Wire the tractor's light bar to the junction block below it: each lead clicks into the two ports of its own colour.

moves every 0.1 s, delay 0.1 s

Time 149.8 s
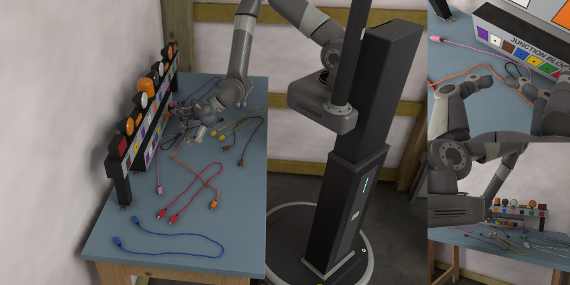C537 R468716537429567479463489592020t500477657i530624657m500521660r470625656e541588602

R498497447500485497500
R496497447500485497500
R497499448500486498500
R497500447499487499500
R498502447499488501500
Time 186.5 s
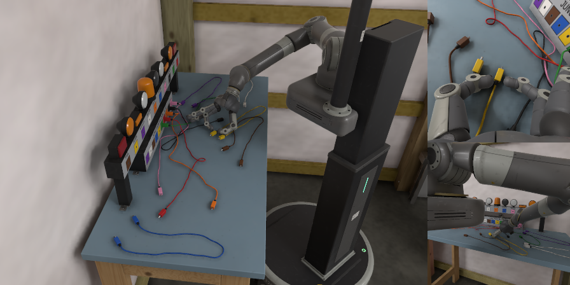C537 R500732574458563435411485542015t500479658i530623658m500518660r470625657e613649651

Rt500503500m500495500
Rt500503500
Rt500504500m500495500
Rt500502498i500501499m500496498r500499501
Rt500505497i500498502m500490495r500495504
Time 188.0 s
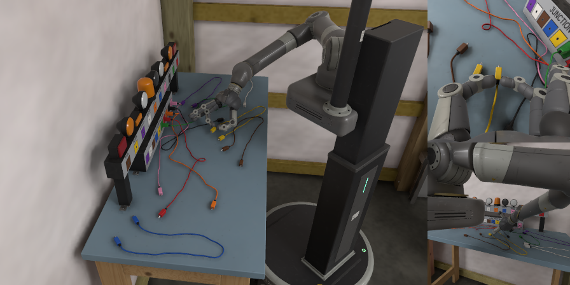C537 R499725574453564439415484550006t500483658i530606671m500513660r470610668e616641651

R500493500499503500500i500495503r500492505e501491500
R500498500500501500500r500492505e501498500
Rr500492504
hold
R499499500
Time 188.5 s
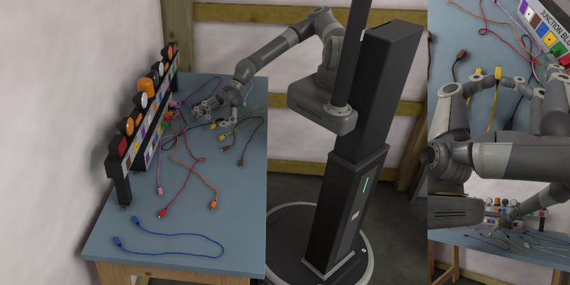C537 R499723574451563440417485553006t500483658i530601674m500513660r470598675e616639651

R495498498500504500500i500499500r500497501
R491497496500508500500
R490497496500509500500
R490496496500508500500i500497501
R492497494500507499500
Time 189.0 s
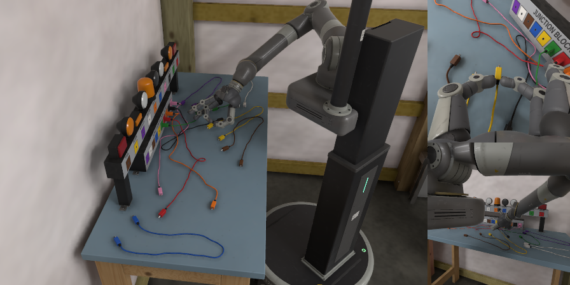C537 R495722573445563446423485562006t500483658i530600674m500513660r470594676e607626651

R493498494500507499500i500496502
R492496495500507500500
R491495496500507501500
R490495498500508501500
R487495497500510500500e458466468
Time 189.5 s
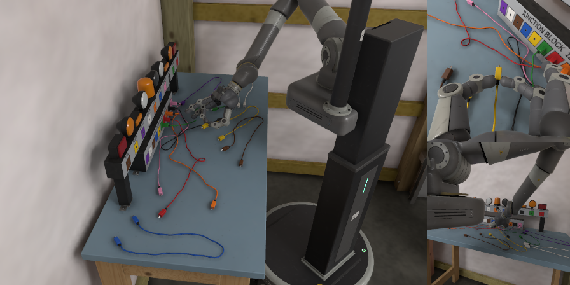C537 R491720570438563454432486572006t500483658i530596676m500513660r470594676e582598638

R482496494500513499500e451466460
R479496491500515500500e453472459
R480496492501516500500e457478458
R478497492501518500500e459484457
R475499490500519500500e462491460
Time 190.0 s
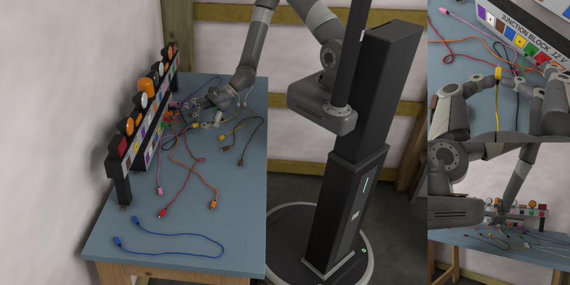C537 R480717567428563472454486587006t500483658i530595676m500513660r470594676e558585616

R474501489500519499500e465497463
R472504490500521499500e465503463
R470507489500522500500e463509462
R470510489500521500500e464511458
R470512492499520499500e468512459
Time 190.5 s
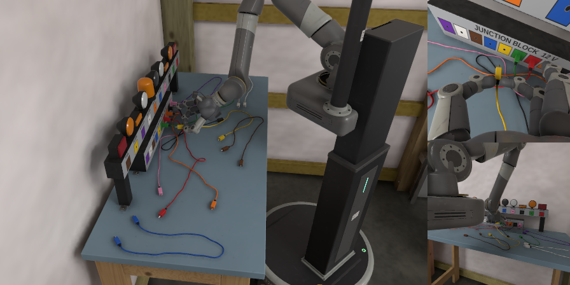C537 R464719563423563501490487599006t500483658i530595676m500513660r470594676e539587596

R474511495499516499500
R483509498500510500500
R491506499500505500500
hold
hold
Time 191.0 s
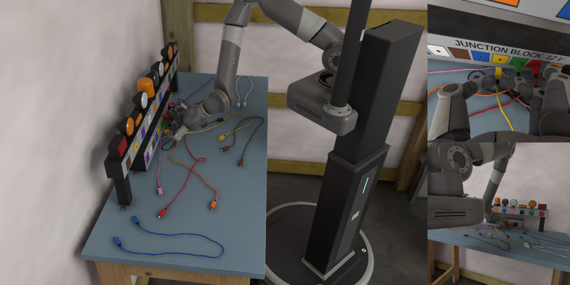C537 R454723562425564516511488599006t500483658i530595676m500513660r470594676e532591586

hold
hold
R497500501501500501500
R493500503
R491500503501501502500
R491500502501501503500
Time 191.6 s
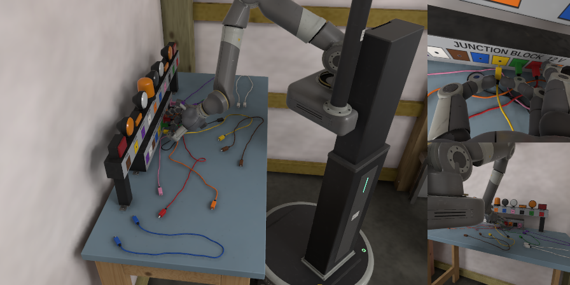C537 R452723562424563517511487598006t500483658i530595676m500513660r470594676e531592586

R494501501501500507500
R496501500502500510500
R497500500501500507500
hold
hold
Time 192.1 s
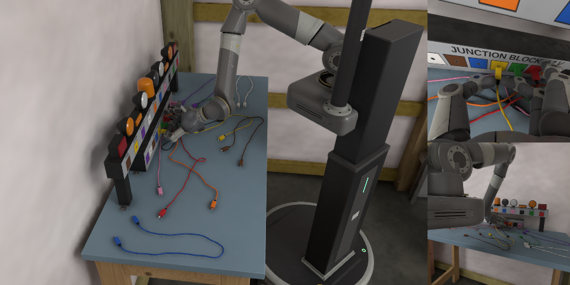C537 R450724563418554519514486598006t500483658i530595676m500513660r470595676e529598588

hold
R496500501t500510495m500484491r500501500
R494500501500501500500i500502499m500483490r500502499
R491501501500502500500t500511494i500503498r500503499
R489501502500502501500m500482489r500502499
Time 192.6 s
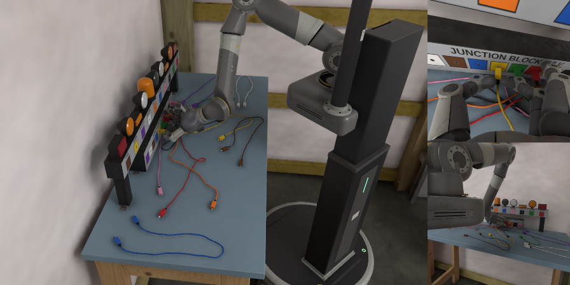C537 R449724563418554520516486598006t500483658i530596676m500513660r470597675e528599587

R489501502t500512494m500481489
R489501503500501500500
R489501503t500512493i500501500m500479488r500499501
hold
R490501503t500513493i500499500m500478487r500497501
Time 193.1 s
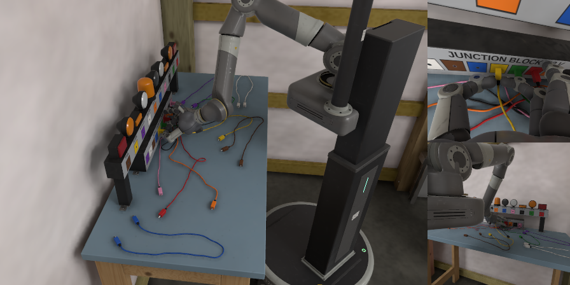C537 R448724563419554523519486597006t500484657i530597675m500513660r470599674e527599586

hold
R491501503i500499500r500498501
R495500502t500508496i500505498m500484491r500506497
R500499501t500500499i500517490m500497497r500518489
R501499501t500494501i500525485m500507500r500523485
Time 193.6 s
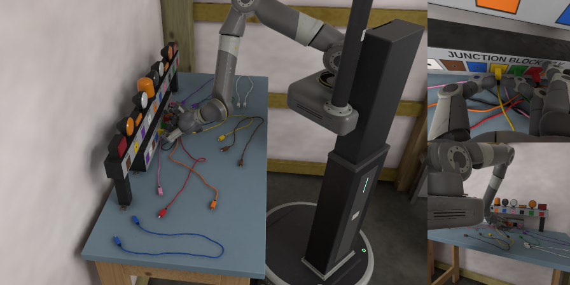C537 R448724563419554523518486597006t500483657i530598674m500513660r470600674e528599586

R501499501t500493501i500517489m500509500r500519487
R503497499t500493502i500513490m500510501r500512491
R507494498500499499500t500495501i500506495m500505501r500506495
R513488496500497498500t500498500i500503497m500501500
R516483494500495497500i500503497m500499500
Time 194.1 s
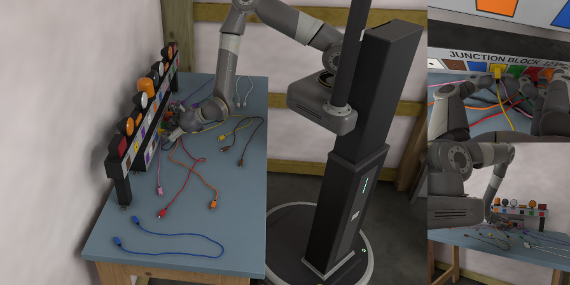C537 R450722563419554522517486598023t500476658i530620662m500522660r470624658e530595587

R517482486499492493500t500501500i500505496
R515484476498490489500
R512486464498490485500
R509489455499491482500
R507491449498490481500
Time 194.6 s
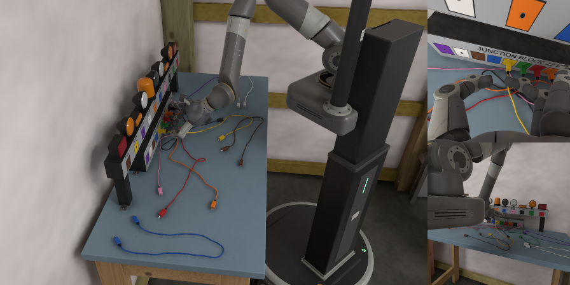C537 R459713549428569508498487599021t500477658i530622659m500521660r470625657e538577577

R507492447497488481500i500503497
R506492453497487485500
R506494458497487489500
R507496459497486491500
R509498454495482493500
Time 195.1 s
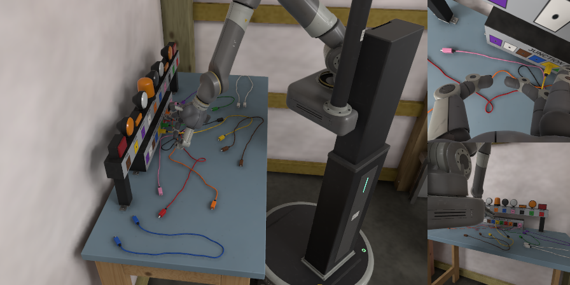C537 R463710523451586490472495596021t500477658i530622659m500521660r470625657e543567555

R509500451495480496500
R508505456495481500500
R507509458495483502500
R502511459495485506500e475532538
R498514454495485510500
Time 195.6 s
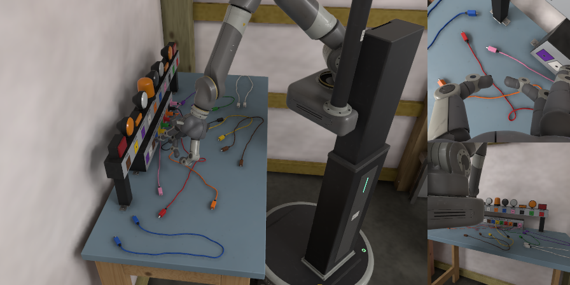C537 R468713497460586468441503581021t500477658i530622659m500521660r470625657e536575560

R492515452494487513500e468555537
R487517453494490516500e469559522
R485516456495493517500e473558514
R486515461496494516500
R488512472497496513500
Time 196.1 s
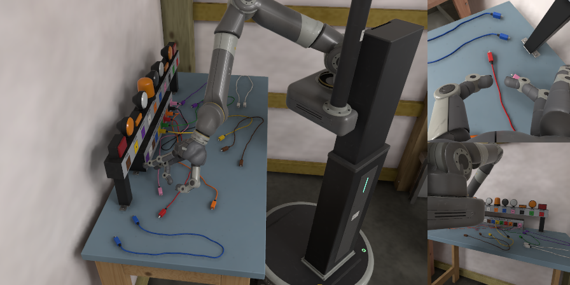C537 R463721471448571452426491567021t500477658i530622659m500521660r470625657e521604568

R491507482497498509500
R495503491498499505500
R498501498
hold
hold
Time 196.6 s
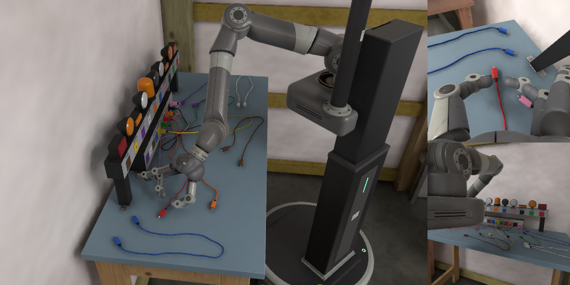C537 R459724464443564449425484564021t500477658i530622659m500521660r470625657e518612568

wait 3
R500499500
hold
hold
R498504498
R495510495
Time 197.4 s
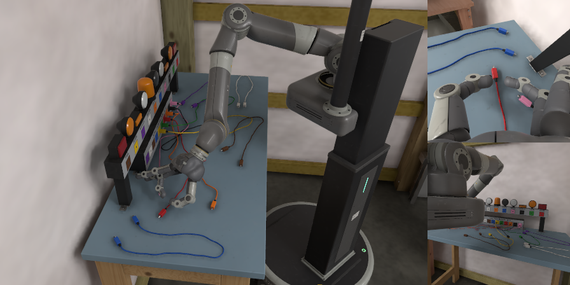C537 R459724463443564448425484564021t500477658i530622659m500521660r470625657e518613568

R494515493
R494516493500501500500
R496513495
R498509498
hold
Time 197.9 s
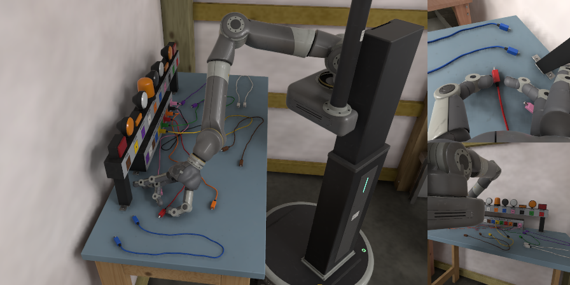C537 R456732460442564449426484565021t500477658i530622659m500521660r470625657e516620564

R501501500
hold
hold
Rt500504500i500503498m500496500
Rt500505500m500495500
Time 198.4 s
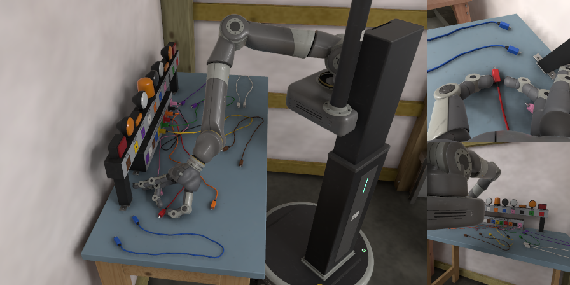C537 R456732460442564449426484565020t500477658i530623659m500521660r470625657e516620564

hold
Rt500504500m500495500
Rt500503500m500495500
Rt500503500m500495500
Rt500500499i500499501m500498499r500499500
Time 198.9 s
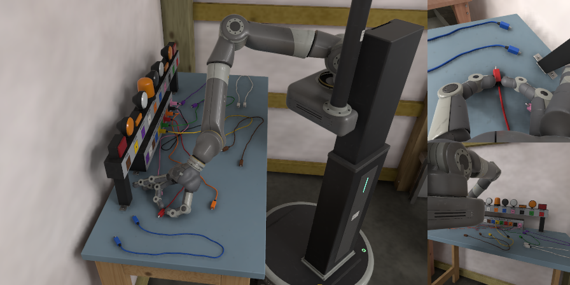C537 R456732460442564449426484565009t500482659i530625657m500515661r470625657e516620564

Rt500504496i500494505m500493495r500496504
Rt500507495i500493506m500487492r500493506
Rt500508495i500492506m500487492r500492506
R500499500t500509495i500492506m500487494r500492506
R500496500500499500500t500510495i500492506r500492506
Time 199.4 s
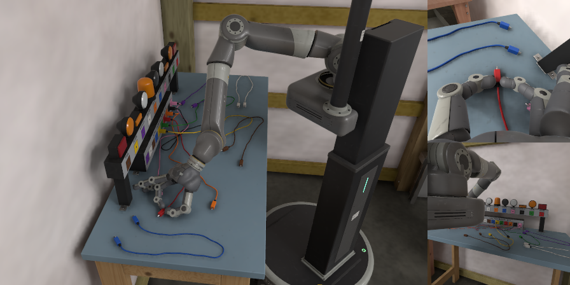C537 R456732460442564449426484565007t500482658i530616664m500512658r470617663e516620564

R501492500500498500500i500492505r500492505
R502485500499496500500i500492505m500487494r500492505
R502480500499493500500i500492505r500492505
R501482501500493500500i500492505r500492505
R501487500500494500500t500510494i500492505r500492505
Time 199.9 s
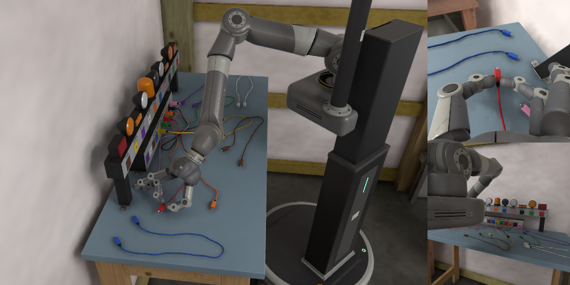C537 R457725460447563444420484558007t500483658i530604671m500513659r470605671e518614567

R501493499i500491504r500492504
R500497500500499500500r500493503
hold
Ri500498501r500496502
hold
hold
